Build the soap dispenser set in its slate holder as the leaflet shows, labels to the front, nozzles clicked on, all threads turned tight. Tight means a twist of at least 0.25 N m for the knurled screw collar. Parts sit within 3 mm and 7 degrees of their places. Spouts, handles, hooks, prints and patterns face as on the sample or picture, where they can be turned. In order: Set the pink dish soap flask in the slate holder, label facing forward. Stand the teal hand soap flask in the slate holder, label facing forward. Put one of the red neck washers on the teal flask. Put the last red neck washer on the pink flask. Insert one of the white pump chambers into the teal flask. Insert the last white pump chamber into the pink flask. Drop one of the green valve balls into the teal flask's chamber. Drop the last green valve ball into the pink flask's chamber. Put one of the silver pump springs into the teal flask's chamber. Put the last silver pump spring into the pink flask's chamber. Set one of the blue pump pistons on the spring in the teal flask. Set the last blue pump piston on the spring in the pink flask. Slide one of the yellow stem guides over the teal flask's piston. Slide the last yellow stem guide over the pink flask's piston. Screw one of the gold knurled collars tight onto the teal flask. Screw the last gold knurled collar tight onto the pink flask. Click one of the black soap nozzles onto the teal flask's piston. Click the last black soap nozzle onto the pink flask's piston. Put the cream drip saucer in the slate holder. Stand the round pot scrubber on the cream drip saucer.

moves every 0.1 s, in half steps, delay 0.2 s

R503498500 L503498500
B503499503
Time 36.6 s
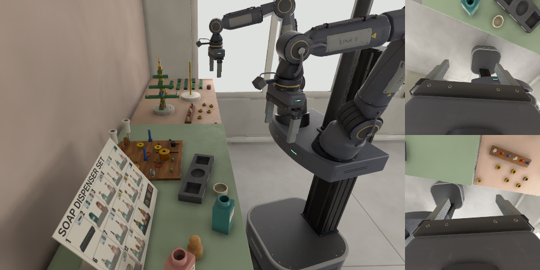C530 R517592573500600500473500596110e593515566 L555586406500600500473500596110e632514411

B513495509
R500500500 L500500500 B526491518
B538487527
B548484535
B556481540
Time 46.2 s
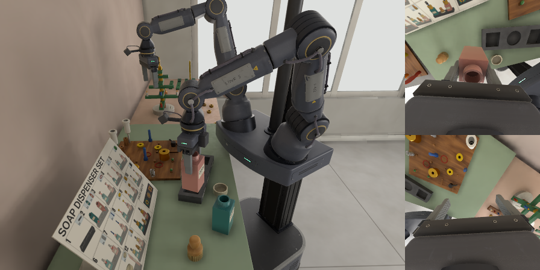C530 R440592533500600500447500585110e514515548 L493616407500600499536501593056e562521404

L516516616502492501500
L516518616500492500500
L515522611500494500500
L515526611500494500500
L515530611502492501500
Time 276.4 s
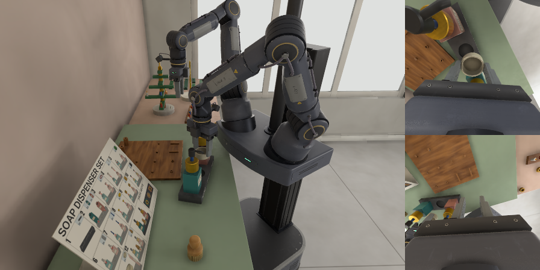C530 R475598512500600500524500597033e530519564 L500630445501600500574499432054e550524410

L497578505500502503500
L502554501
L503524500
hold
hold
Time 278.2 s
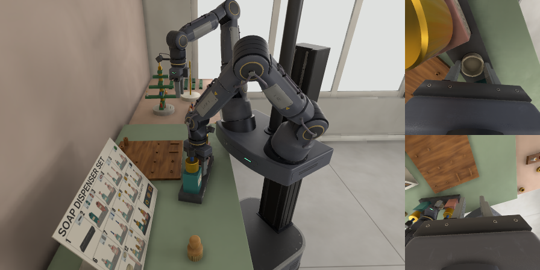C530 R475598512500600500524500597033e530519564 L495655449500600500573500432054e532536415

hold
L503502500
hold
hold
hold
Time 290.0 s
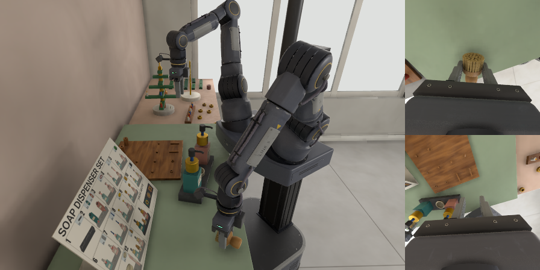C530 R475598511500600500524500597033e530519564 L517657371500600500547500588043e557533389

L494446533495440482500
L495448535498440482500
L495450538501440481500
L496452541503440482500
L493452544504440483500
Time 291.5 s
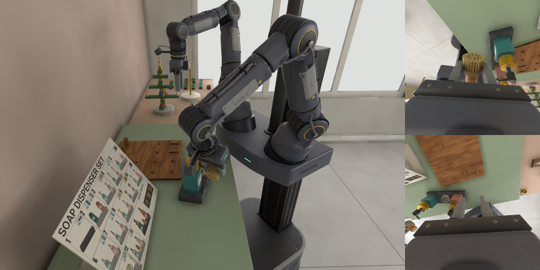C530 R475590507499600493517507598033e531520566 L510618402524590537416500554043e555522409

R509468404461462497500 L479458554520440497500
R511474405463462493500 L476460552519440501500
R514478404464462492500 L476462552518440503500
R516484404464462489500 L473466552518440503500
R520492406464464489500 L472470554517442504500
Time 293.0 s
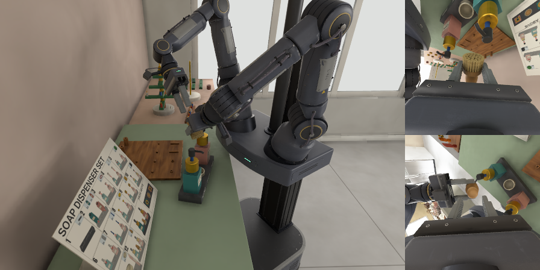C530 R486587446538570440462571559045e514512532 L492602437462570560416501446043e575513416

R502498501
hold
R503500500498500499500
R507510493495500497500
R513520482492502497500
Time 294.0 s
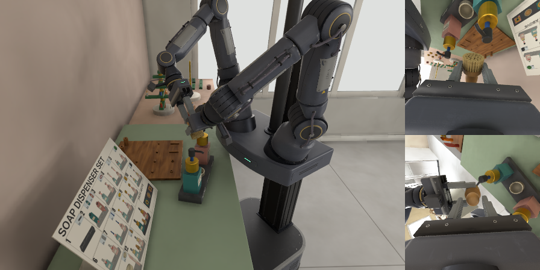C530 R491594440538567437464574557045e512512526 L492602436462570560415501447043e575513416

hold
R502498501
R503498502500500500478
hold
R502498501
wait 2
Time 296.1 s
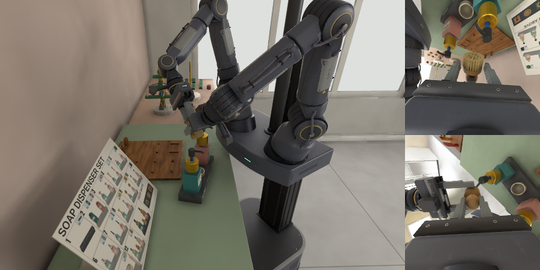C530 R491596438538567437464574557030e512512524 L493600436462570560416501447055e576513416

L524458466
L522460469
L517468475
L512482486
L506492495
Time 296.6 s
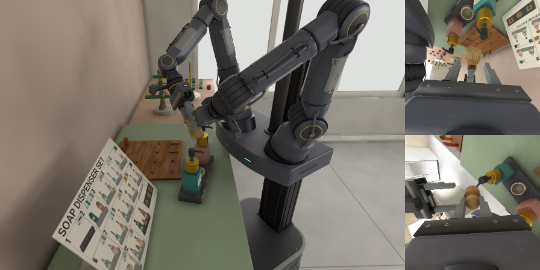C530 R491596438538567437464574557030e512512524 L498591428462570560416500446055e585512415

hold
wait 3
L500498503
L499498504
hold
hold
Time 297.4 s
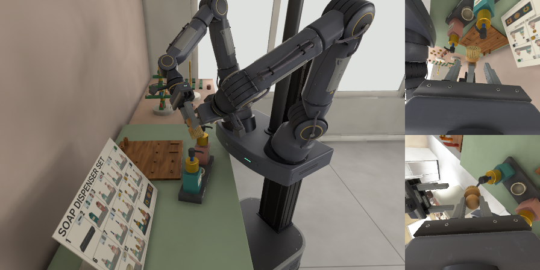C530 R491596438538567437464574557030e512512524 L499589426462570560415501447055e587512415

L502500501
hold
R500494507 L506494495
R495488518 L512482486
R496500527508500506500 L521468471
R504530530522500513500 L531454456
R514560525538502522500 L540448440
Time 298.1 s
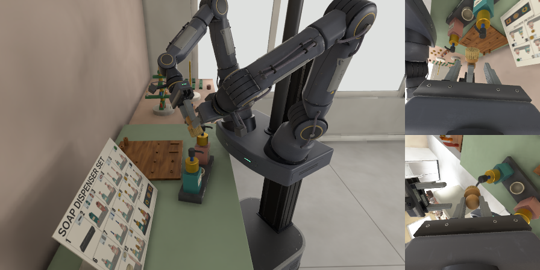C530 R491595440538567437464574557030e512512525 L500588425462570560415501447055e588512415

R519580521551502531500 L547450430
R518586520558502536500 L548458429
R515584518559502537500e552500399 L546468432
R512586518556502535500e561510379 L539478444
R508588516550502530500 L529488459
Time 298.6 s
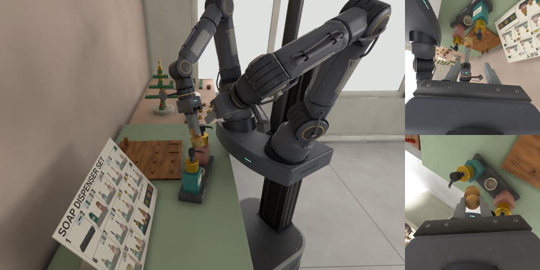C530 R494612446519593469452536580030e517511519 L511575407462570560416501446055e596513414

R504588512534502521500 L517496480
R503586507 L506500495
R501574506503500502500
R500552503
R502530501
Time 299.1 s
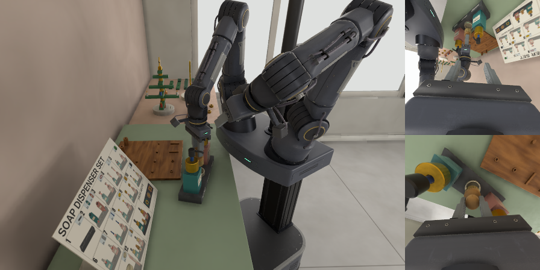C530 R495634448500600500449500586030e527516490 L516573399462570561415501447055e596513413

hold
R500500503
hold
hold
hold
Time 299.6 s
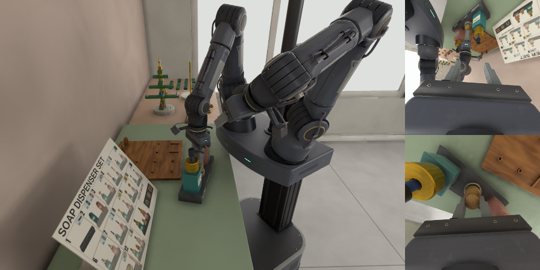C530 R495641448500600500449500586030e525519484 L516573400462570560415501447055e596513413

hold
R499498504
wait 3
R502500501
R502502501
R502506501
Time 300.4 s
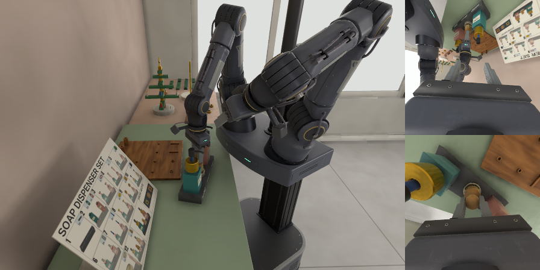C530 R495641449500600500449500586030e525519485 L516573400462570560415501447055e596513413

R502508501
R500510503
R500510503
R500510503
R500510503
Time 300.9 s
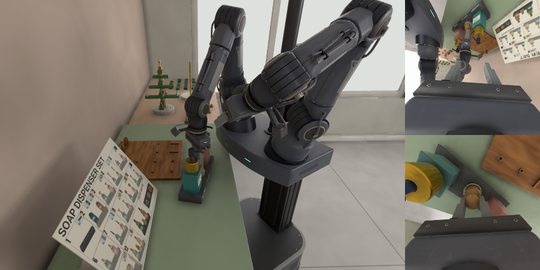C530 R495643449500600500449500586030e524520483 L516573400462570560415501447055e596513413

R500510503
R502510501
R502510501
R500510503
R500508503500500500511
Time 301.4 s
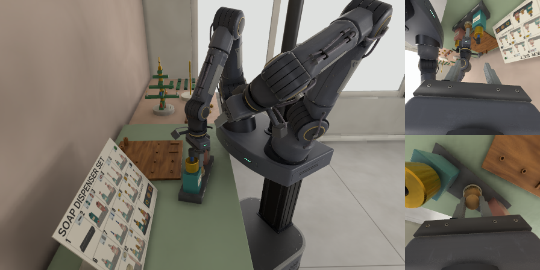C530 R495646449500600500449500586030e523521481 L516573400462570560415501447055e596513413

R500504503
hold
R500498503
hold
hold
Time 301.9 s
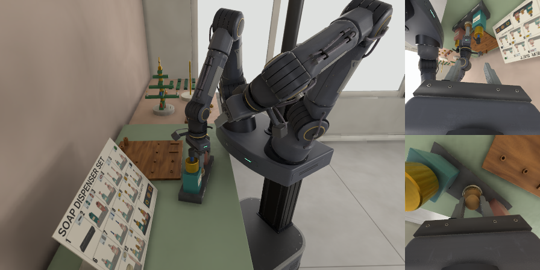C530 R495648449500600500449500586040e522522480 L516573400462570560415501447055e596513413

hold
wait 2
R502484501
R502468501
R500446503
R500428503
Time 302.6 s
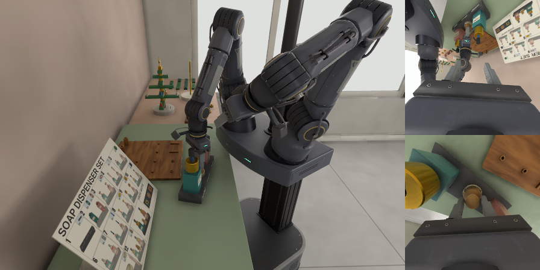C530 R495645449500600500449500586041e523522481 L516573399462570561415501447055e596513413

R499412502
R500406503
R500404503
R502402501
R500410503
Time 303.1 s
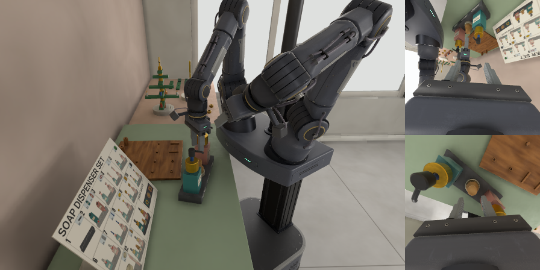C530 R495625449500600500449500586041e528514495 L516573400462570561415501447055e596513413

R500422503
R500438503
R502458501
R502480501
hold
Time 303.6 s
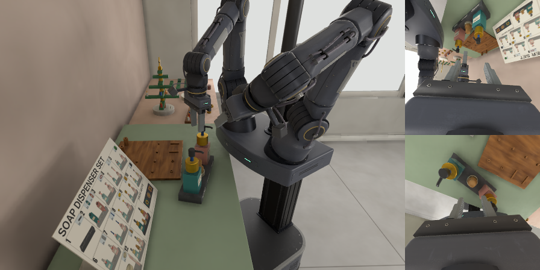C530 R495605449500600500449500586041e531510508 L516573400462570561415501447055e596513413

hold
R500498503
R500498503
hold
hold
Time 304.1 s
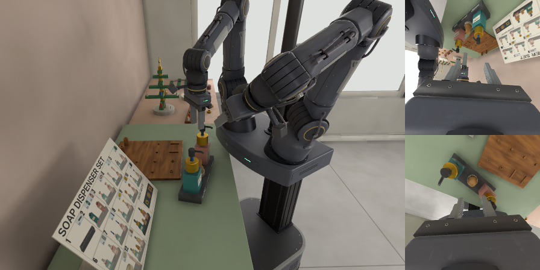C530 R495603449500600500449500586041e531510510 L516573400462570560415501447055e596513413

hold
hold
hold
hold
hold
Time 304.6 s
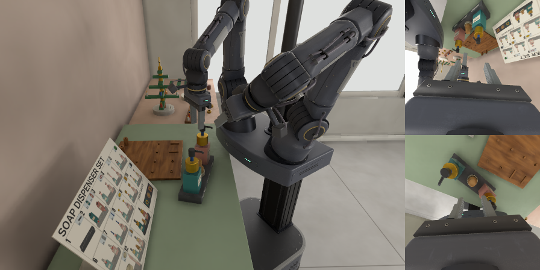C530 R495603449500600500449500586041e531510510 L516573400462570560415501447055e596513413

done
